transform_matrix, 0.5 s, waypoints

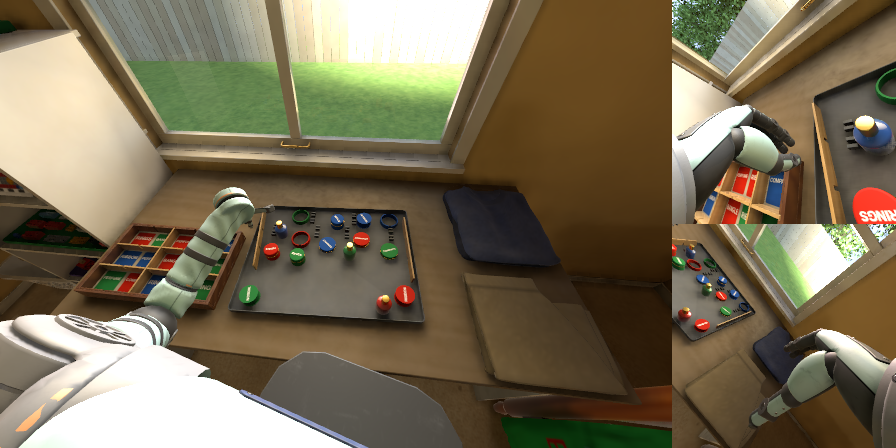R 298 -364 442, -1 0 -100, 92 39 -1, 81, tips 13 -10 103, 18 89 104, 3 90 105. L 450 450 111, 3 3 -100, -65 -76 -4, 11, tips 13 -28 105, 18 -51 106, 3 -51 106. Camera 102 25 665, 60 22 -77, 32 -95 -2
right matrix: -0.385 0.923 -0.007 0.298 0.923 0.385 -0.001 -0.364 0.002 -0.007 -1.000 0.442; gripper: 0.081; thumb: 0.013 -0.010 0.103; index: 0.018 0.089 0.104; middle: 0.003 0.090 0.105
left matrix: 0.761 -0.648 0.030 0.450 -0.648 -0.761 0.031 0.450 0.003 -0.044 -0.999 0.111; gripper: 0.011; thumb: 0.013 -0.028 0.105; index: 0.018 -0.051 0.106; middle: 0.003 -0.051 0.106

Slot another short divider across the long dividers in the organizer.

right matrix: -0.386 0.923 -0.007 0.298 0.923 0.386 -0.001 -0.364 0.002 -0.007 -1.000 0.442
left matrix: 0.281 -0.959 0.033 0.454 -0.960 -0.281 0.003 0.448 0.006 -0.032 -0.999 0.110; thumb: 0.013 -0.027 0.105; index: 0.018 -0.052 0.106
